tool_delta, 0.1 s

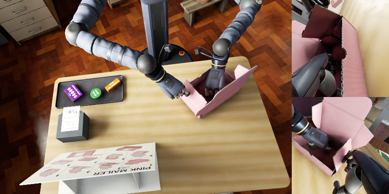R 54 851 456, 18 95 25, 73 4 -68, 37, tips 15 11 112, 15 83 113, 6 43 75, -10 40 66, -21 39 60. L 220 943 480, 22 97 -14, 48 2 88, 29, tips 14 -16 107, 16 -78 107, 6 -43 75, -10 -40 66, -22 -39 59. Camera 943, -9 89 44, 99 10 0

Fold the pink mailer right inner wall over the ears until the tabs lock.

R513514501511489483499t500500500i500499500m500500500r500501499l500500499 L506503526498501501504t503502503i500498503m500500500r500500500l500500500
